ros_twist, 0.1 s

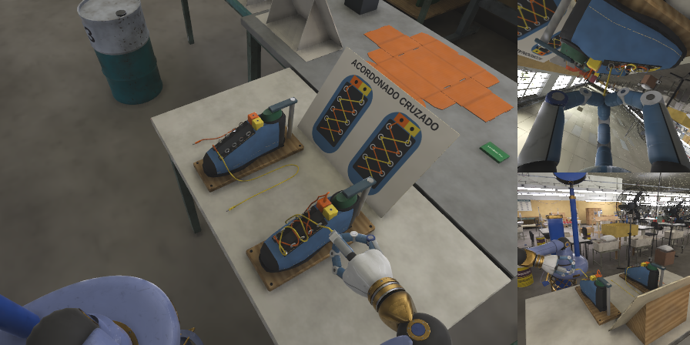R 590 -73 200, 17 91 -39, -99 16 -5, 1, tips 0 -8 133, 8 6 132, -5 4 131. Base. Camera 279 -277 856, 31 53 -79, 86 -50 0

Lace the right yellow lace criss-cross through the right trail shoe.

twist: {linear: {x: -0.016, y: -0.016, z: 0.144}, angular: {x: -0.46, y: 1.01, z: -0.74}}
gripper: {position: 0.000}
thumb: {thumb_x: 0.000, thumb_y: 0.012, thumb_z: -0.001}
index: {index_x: -0.017, index_y: -0.008, index_z: -0.010}
middle: {middle_x: 0.000, middle_y: 0.000, middle_z: 0.000}
cmd_vel: {linear: {x: 0.000, y: 0.000}, angular: {z: 0.00}}
